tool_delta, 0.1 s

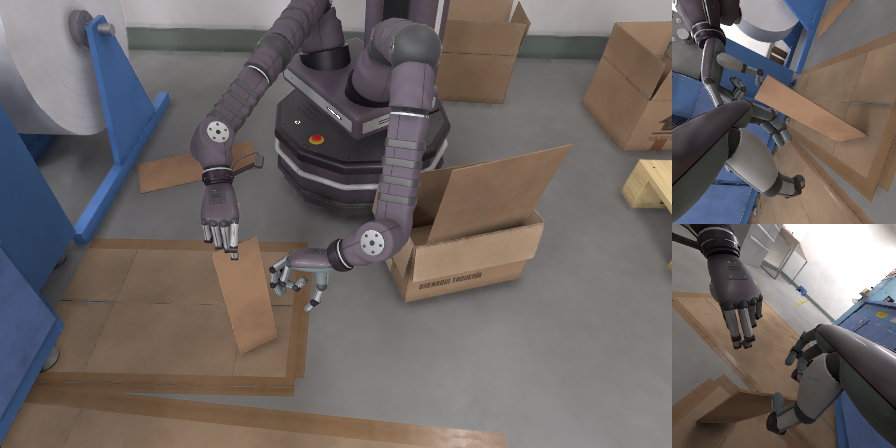R -213 732 644, 5 96 -27, 19 -27 -94, 27, tips 15 12 122, 15 72 122, 6 35 80, -9 32 71, -22 32 63. L -86 793 568, -38 87 -31, 84 18 -51, 53, tips 15 -6 140, 24 -74 141, 6 -74 141, -9 -32 70, -22 -32 63. Camera 1081, 0 71 71, 100 0 0

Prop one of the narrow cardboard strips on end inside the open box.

R499498506500500500502t502498500i500499500m500500500r500500499l500500499 L500480460503492521493t500495500i500503500m500503500r500500499l500500501
